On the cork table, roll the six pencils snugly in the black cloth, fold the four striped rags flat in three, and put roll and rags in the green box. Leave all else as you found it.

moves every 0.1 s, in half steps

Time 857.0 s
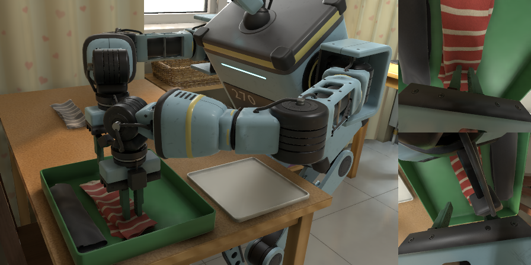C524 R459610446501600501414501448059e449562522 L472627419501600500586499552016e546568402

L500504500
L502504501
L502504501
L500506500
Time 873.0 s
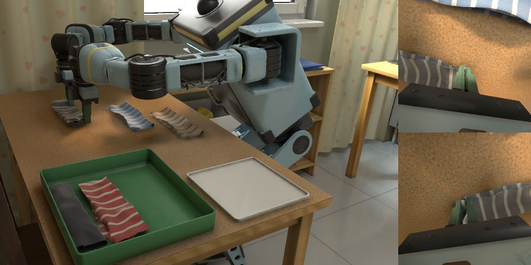C524 R392630586503600493551493414012e422575660 L415628547496600508551509415004e473572490

R503498499 L500500500500500500497
L500500500
R500498500
R497496501 L499496497500500500505
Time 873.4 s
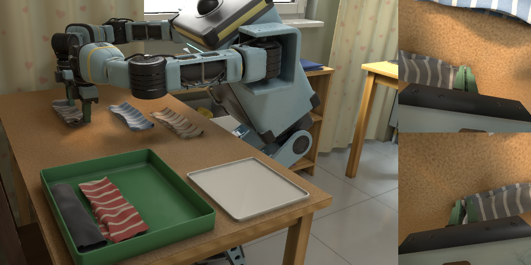C524 R392629586504600493551493414012e422575660 L415628547495600508551509415003e473572490

R498490499 L499490497
R496484498 L496484498
R497480497 L496482498
R496482498 L496482498
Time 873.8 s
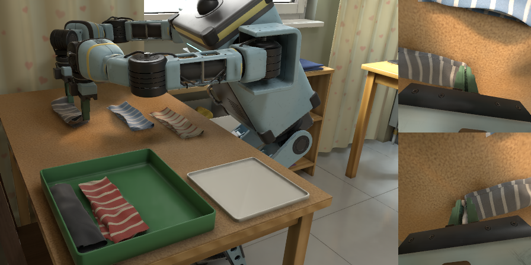C524 R392626585504600493551492414011e422573660 L415625547495600508551509415003e473571490

R496486498 L498486499
hold
hold
hold
R500500500500500500490 L500500500
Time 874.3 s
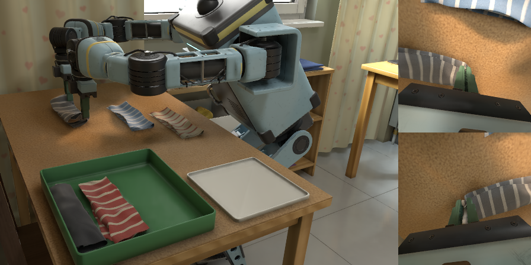C524 R391624585504600493551493414011e421573659 L414623547495600508551509415003e472570490

hold
R500500500498500499495
R500500500498500499495
R502500501500500500495
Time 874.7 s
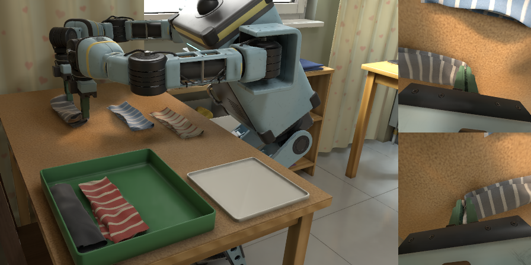C524 R391624585504600493551492414010e421573660 L414623547495600508551509415003e472570490

hold
R500500500
hold
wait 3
R496496498 L496494498
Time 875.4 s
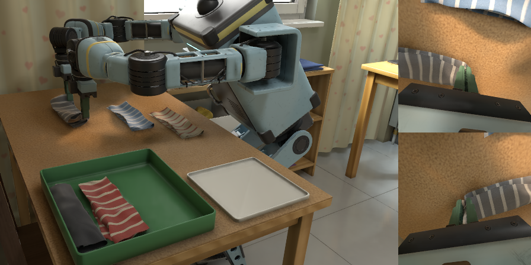C524 R391624585504600493551492414010e421573660 L414623547495600508551509415003e472570490

R495490498 L495488498
R493484495 L493484495
R493484495 L492484494
R492482494 L492484494
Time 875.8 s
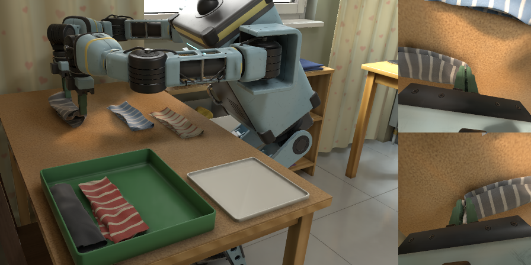C524 R390622584504600493551492414010e421571658 L413620546495600508551509415003e472568490

R490482493 L492482494
R488478493 L488478493
R486476492 L486476492
R484474491 L486474492
